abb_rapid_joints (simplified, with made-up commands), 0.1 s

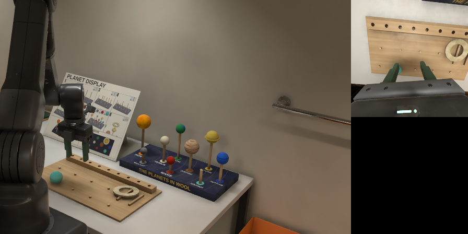R joints -35 44 102 -5 29 31, 466 196 109, 9 1 -100, 15 -99 0, 58. Torso joints 534. Base. Camera -483 -713 731, 82 46 -34, 51 -86 7
MoveAbsJ [-35.3,44.2,102.2,-5.2,29.0,31.2], v10, fine, tool0;
g_MoveTo 57.8;
Set_torso [533.5];
Set_base [0.0,0.0,0.0];

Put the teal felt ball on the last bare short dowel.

MoveAbsJ [-41.4,44.9,104.4,-6.2,26.4,35.8], v300, fine, tool0;
Set_base [0.1,0.0,0.0];
